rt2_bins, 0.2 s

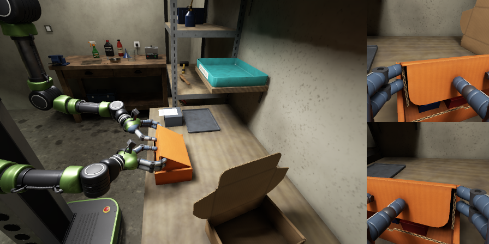R 565 -110 127, 90 35 -27, 36 -93 0, 69, tips 0 -40 145, 12 46 146, -12 47 147. L 560 37 126, 92 -28 -27, -29 -96 0, 68, tips 0 44 145, 12 -43 147, -12 -41 147. Base. Camera 594 -601 599, 12 83 -55, 99 -13 1

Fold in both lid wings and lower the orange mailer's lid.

0 125 128 117 127 110 130 121 128 128 128 128 127 128 128 128 128 125 128 117 130 111 127 147 128 128 128 128 128 128 128 128 128 128 128 128
